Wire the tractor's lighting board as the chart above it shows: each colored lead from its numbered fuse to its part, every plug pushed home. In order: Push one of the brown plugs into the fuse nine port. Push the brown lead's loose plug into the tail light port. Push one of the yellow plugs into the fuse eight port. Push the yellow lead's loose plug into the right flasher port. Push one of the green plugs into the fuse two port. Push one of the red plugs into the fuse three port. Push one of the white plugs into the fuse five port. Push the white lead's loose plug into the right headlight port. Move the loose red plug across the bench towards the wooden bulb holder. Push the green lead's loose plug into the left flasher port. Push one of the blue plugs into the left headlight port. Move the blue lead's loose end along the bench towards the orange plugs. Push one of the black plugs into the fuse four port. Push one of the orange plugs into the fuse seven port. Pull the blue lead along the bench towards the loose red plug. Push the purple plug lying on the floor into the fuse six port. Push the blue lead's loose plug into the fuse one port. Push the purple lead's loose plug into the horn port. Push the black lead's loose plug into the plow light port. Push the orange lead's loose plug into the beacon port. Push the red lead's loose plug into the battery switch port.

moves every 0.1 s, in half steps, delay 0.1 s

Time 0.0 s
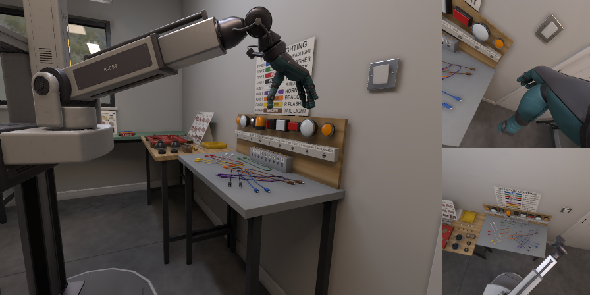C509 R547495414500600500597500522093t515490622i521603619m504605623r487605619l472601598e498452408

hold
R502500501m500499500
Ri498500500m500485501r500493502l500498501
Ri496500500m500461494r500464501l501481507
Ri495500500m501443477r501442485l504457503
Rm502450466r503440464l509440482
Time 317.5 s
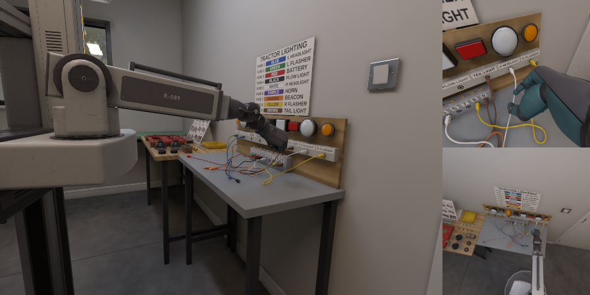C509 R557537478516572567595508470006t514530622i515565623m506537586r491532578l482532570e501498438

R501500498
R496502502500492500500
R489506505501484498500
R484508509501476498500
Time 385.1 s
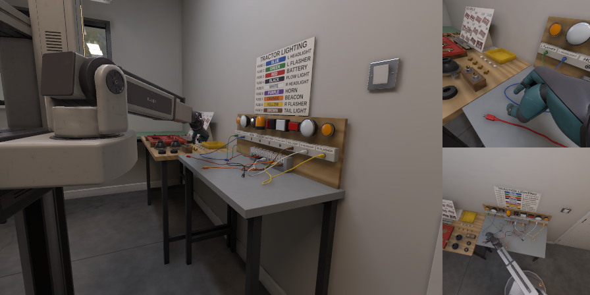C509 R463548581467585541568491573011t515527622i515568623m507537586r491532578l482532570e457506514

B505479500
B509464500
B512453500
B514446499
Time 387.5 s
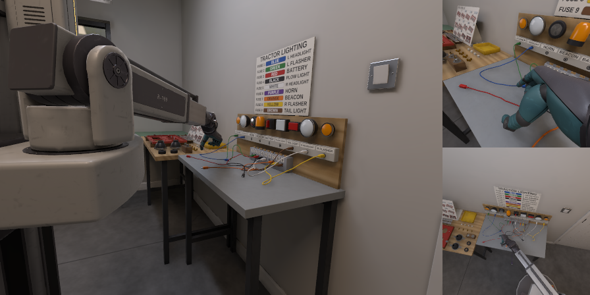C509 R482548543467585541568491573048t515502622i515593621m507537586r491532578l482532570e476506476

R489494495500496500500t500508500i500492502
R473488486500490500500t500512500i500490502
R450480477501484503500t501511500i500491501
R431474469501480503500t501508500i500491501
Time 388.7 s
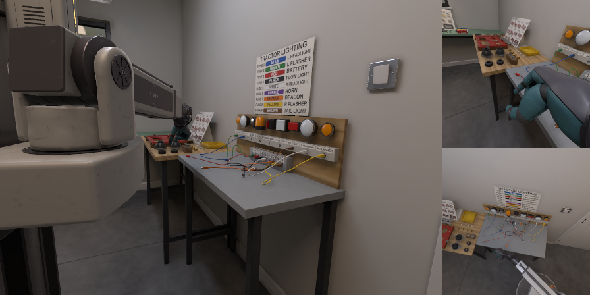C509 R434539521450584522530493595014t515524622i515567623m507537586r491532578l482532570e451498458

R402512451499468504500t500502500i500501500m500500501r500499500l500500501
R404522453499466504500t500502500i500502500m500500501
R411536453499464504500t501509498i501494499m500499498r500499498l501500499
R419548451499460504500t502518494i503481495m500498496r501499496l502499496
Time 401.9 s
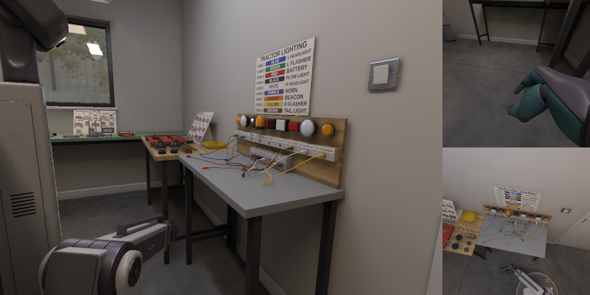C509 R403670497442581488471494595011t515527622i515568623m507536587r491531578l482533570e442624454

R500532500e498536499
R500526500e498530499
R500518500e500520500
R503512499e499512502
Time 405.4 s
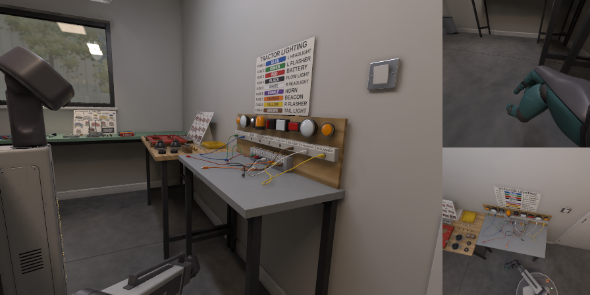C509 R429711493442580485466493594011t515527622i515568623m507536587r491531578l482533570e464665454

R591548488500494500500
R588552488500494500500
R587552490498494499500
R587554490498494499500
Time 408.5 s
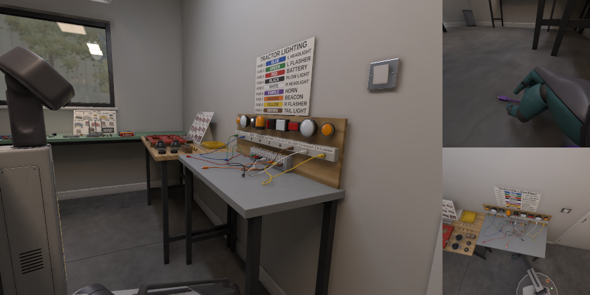C509 R474754493445578472448494586011t515527622i515568623m507536587r491531578l482533570e507706467

R487504498502498501500
R472510498503496502500
R468514497503496502500
R470516498503494502500
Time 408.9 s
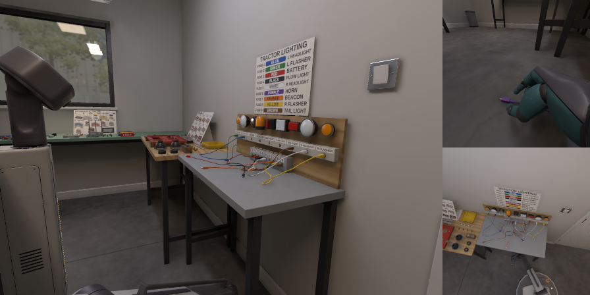C509 R469756493444578472447492584011t515527622i515568623m507536587r491531578l482533570e504708467

R472522498503494502500
R477526498503496502500
R486526500502496501500
R491524499
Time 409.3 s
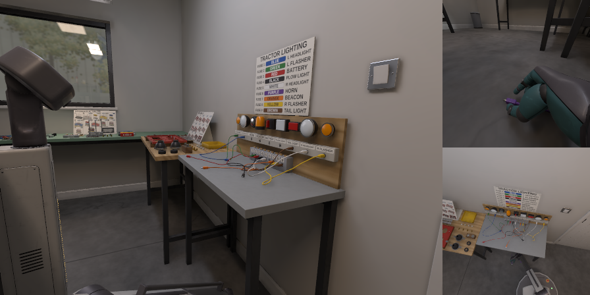C509 R464761492445578471444490582011t515527622i515568623m507536587r491531578l482533570e500713468

R496518499
R498512499
R500508500
R500506500
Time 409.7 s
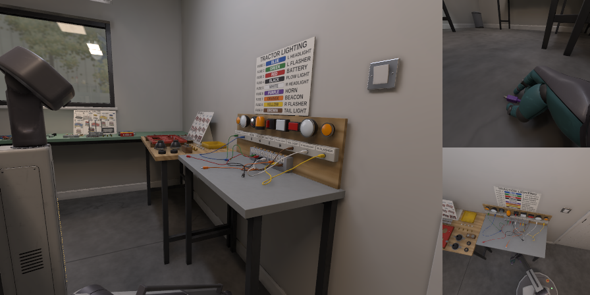C509 R464764492445578471443490582010t516527622i515568623m507536587r491531578l482533570e500715468

R498506499
Rt498499500
Rt497499500
hold
Rt497500500i500499500
Rt498503501i501496500
R498502499
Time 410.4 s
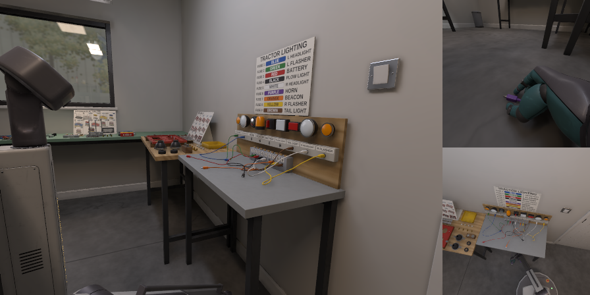C509 R464764492445578471443491582009t517528622i515567623m507536587r491531578l482533570e500716468

Rt498504500i500495499
Rt498505499i500495499
Rt498506500i500498500
R497502501i500502501
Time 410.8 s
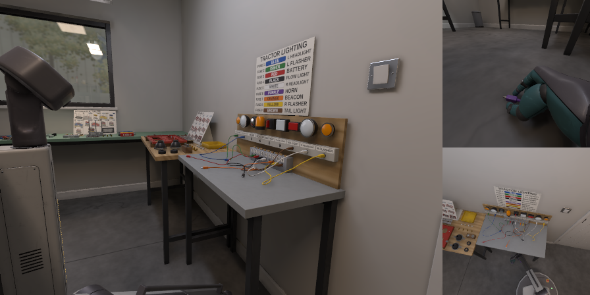C509 R464764492445578471443491582005t517529622i516562622m507536587r491531578l482533570e500715468

Rt498506499i500502500
Rt498507499i500498500
Rt498507499i500498500
Ri500501500
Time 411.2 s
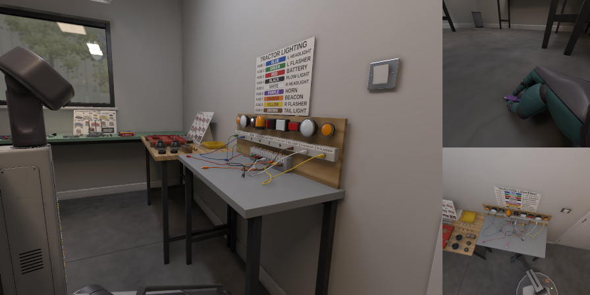C509 R464764492445578471443491582000t517534622i516562622m507536587r491531578l482533570e500716468

Rt498505500i500499500
Ri501496499
Rt498503499
Rt498508497i500495499
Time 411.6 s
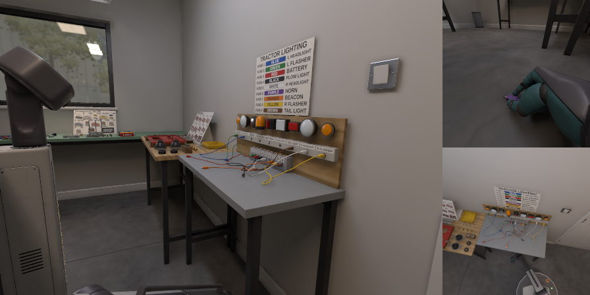C509 R464764492445578471443490582000t517536623i516560622m507536587r491531578l482533570e500716468

Rt500521490i502483495m500499496r500499496l501499498
Rt502532482i505471488m500498496l501499496
Rt503532481i506468485m500498496r501499496l502499496
Rt502523489i504476491m500498496r501499496l502500496
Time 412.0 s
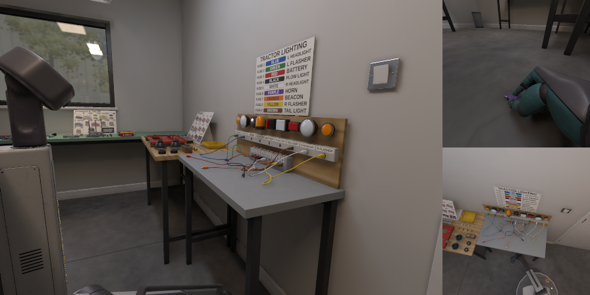C509 R464765492445578471443490582000t517539621i516560622m507535584r491531575l482532566e500716468

Rt500514494i502485495m500498496r500499496l502500496
Rt500511496i501489497m500498496r500499496l501499496
R500498500t500510496m500499496r500499496l501499496
R500490500t501511496m500499496r500499496l500499496
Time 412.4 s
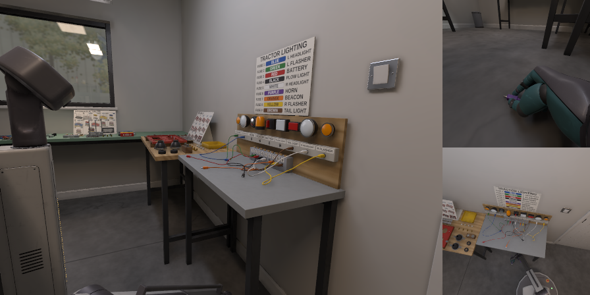C509 R464764492445578471443490582000t517539622i516561622m507533580r492529571l484531562e500716468

R497478501i502487497m500499496r500499496
R489458505i502488497m500499496r500499496l500500498
R480440508500502500500t501511496i501489497m500499496r500500496l500501498
R466422513502508501500t501511496i501492498m500499496
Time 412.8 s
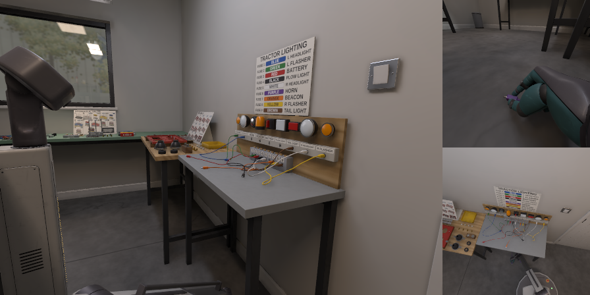C509 R462758493445578471443490582000t517538622i517559622m507532575r492528567l483530558e499711468

R451412517502514501500t501510496i501493498m500500496r500500497
R439412521500516500500r500500497
R435414523499516502500t501512496i501492498m500501498
R434414522501516503500t502513495i501490497
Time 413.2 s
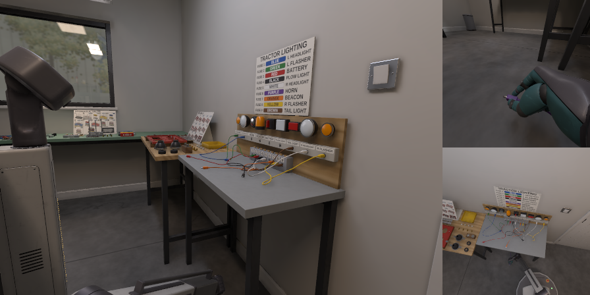C509 R449738498442579477453491588000t517537622i516560622m507532571r492528564l483531556e486691466

R434414522502516501500t502514494i502489497
R436412521502516501500t502516494i502485496
R436412521501516503500t503521490i504479493l501500501
R439410521501514503500t503524488i504475490
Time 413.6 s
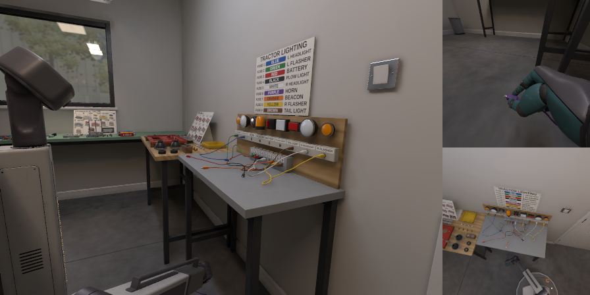C509 R437722502441579483462490592000t517538622i516560622m507533570r492528564l483531556e475678465

R442408520502514501500t502522489i502478492
R445408520502514501500t503520491i499480493
R449406518501512503500i501480493
R451404517501510503500
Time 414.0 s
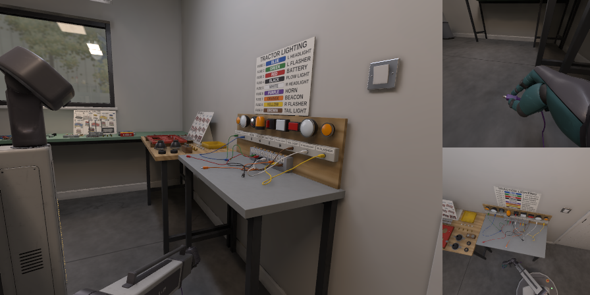C509 R425702506439579490471490595000t517539622i521559622m507533570r492528564l483531556e462661463

R454400517502510501500t504518492i498482494
R459400517502510501500t504516493i498485495
R463398515501508503500t504515494i499487496
R465396515501508503500t502514494i501489497
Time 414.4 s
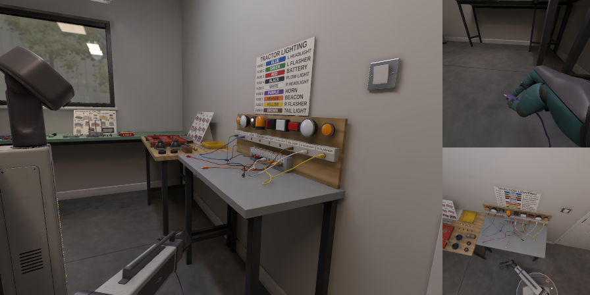C509 R414678510438579494478490597000t519538622i516559622m507533570r492528564l483531556e451639463

R469394513500508500500i502490497
R472392512500508500500t500513495i501491498
R476392510501508503500
R479392510501508503500i501490497
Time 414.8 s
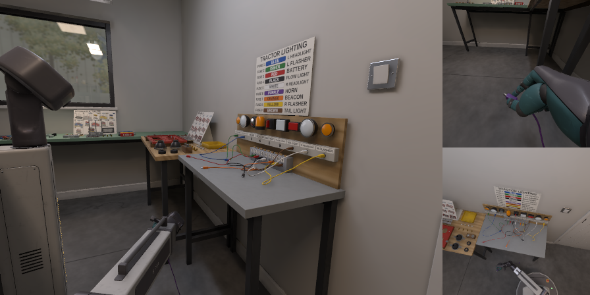C509 R408659512439579497484491598000t519537622i516559622m507533570r492528564l483531556e445625463

R484392509502508501500t500514494
R487392508502508501500
R488390506501508503500t501518492i503483495
R491390506501512503500t502525488i505474490
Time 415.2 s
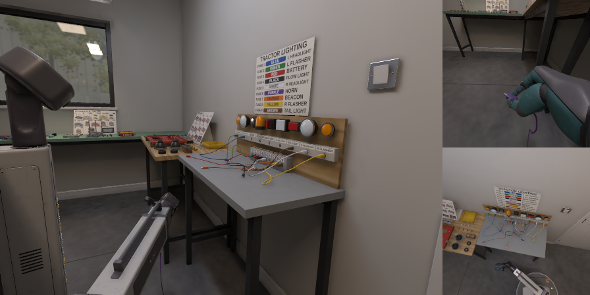C509 R405635514439579502490490599000t519539622i516560622m507533570r492528564l483531556e441607462

R495390504502516501500t502527486i506471488
R499390502500518500500t501525487i505475490
R502390501499522502500t500522490i504478492
R502390501501522503500t500520491i504480493
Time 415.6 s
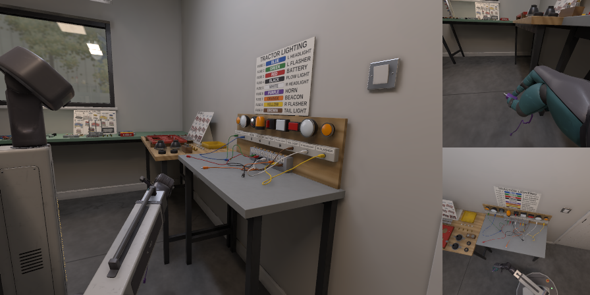C509 R404609515439579510504491599000t519539622i516559622m507533570r492528564l483531556e436583459

R504390501502522501500
R508390498500524500500t500519491i502481493
R511388498500524500500t502518492i497481493
R512388496502524501500t505517492
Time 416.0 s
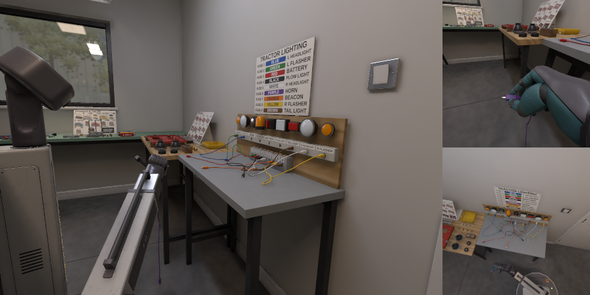C509 R405588516442579520520490598000t515539622i521559622m507533570r492528564l483531556e433568457

R515390496502524501500t506520491i499479492
R519392494500524500500t506521490i501478492
R519394494500524500500i503479493
R519406494500524500500t502522490
